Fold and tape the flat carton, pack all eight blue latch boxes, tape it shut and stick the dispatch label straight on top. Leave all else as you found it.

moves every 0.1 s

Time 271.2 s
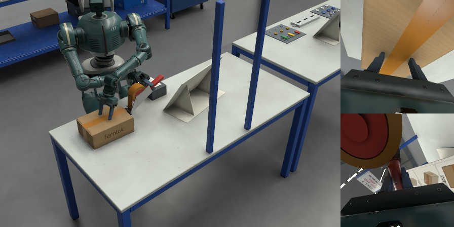C537 R478814738564498423529594521021e371816756 L409836695478594473578500437065e465773770

hold
hold
R497506495
R497511495
R496514495
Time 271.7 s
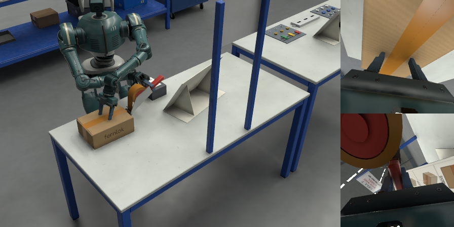C537 R478816738564498423529594521021e371817756 L409836695478594473578500437065e465773770

R496514495
R496515495
R496515494
R495514494
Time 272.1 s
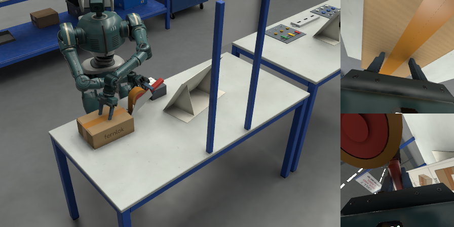C537 R478821738564498423529593521021e371819758 L409836695478594473578500437065e465773770

R495514494e497501498
R495515494e497500498
R495514494 L501505500
R495510494 L501486500
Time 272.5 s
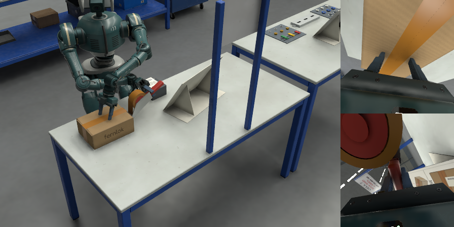C537 R478825738564497423529593521021e370820758 L409836695478594473578500437065e465773770

L501464500
L501448500
L502447502499501500500
L507450505498502502500e515472506
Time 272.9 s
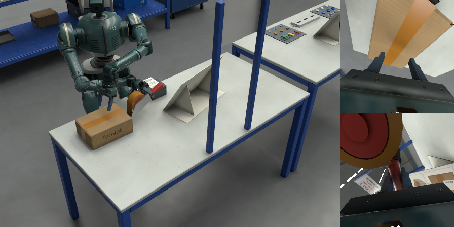C537 R477827736563498423528594521021e369820758 L410817695478594473577500437065e467764770

L512454509496503504500
L519457514494504506500
R499497499499500500500 L524461518493505507500
R495487496503500495500 L529463520492506509500
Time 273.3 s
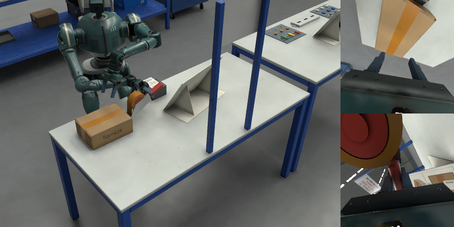C537 R477827736563498423528594521021e369820758 L416801700471590468575500433065e482756776

R490477493508500490500 L530464522492506510500
R486473490510500487500 L531465523491506510500e546499532
R484474489510500485500 L531465524491507509500
R482475487510500485500 L531465524491507509500
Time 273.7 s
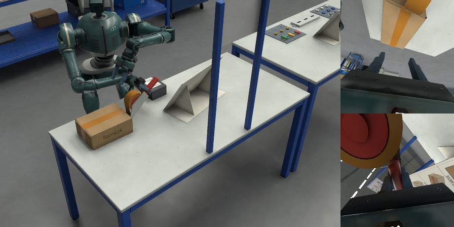C537 R471816732563497422546582534021e363820756 L431783710454579459567501426065e502755789

R480476485510500485500e481499492 L531467524492507509500
R478478483510500485500e479499492 L531472525493506508500
R478480483510500486500e479500494 L531480528495505505500
R476482483510500486500e478502496 L532491531498504502500
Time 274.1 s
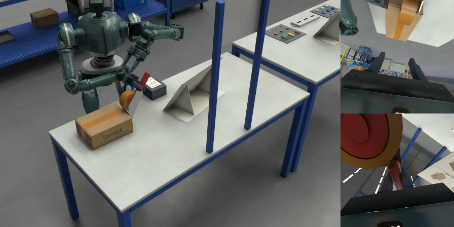C537 R462808726562496422562563546021e354820753 L444772721442569456561500421065e515759804

R477484483509500486500e479502498 L533501534501503498500
R486490489506501490500e488502500 L533512537504501495500
R497495496503501496500e500500501 L533519538506500493500
R508496505501501499500e510500502 L533523539507500492500
